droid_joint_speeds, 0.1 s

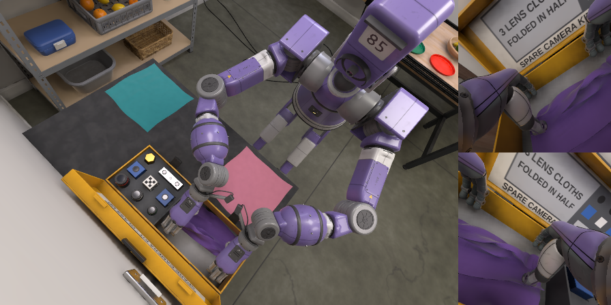R joints 101 26 -76 77 32 -61 59, 703 -86 831, 17 0 -98, 98 0 17, 63, tips 15 6 124, 21 85 125, 4 84 125, -13 85 122. L joints 101 25 -76 76 31 -61 59, 706 85 830, 17 0 -98, -98 -1 -17, 60, tips 15 -7 123, 21 -81 125, 4 -81 125, -12 -82 122. Torso joints 349. Base. Camera 801 -24 1663, -44 -13 -89, -64 74 21

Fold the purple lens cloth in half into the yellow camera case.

[-0.01, 0.02, 0.00, 0.04, -0.01, -0.02, 0.02, 0.35, 0.000, 0.000, 0.000, 0.000, 0.000, 0.000, 0.000, 0.000, 0.000, 0.000, 0.000, 0.000, 0.00, 0.02, 0.00, 0.04, -0.01, -0.02, 0.01, 0.38, 0.000, 0.000, 0.000, 0.000, 0.000, 0.000, 0.000, 0.000, 0.000, 0.000, 0.000, 0.000, 0.000, 0.000, 0.000, 0.00]
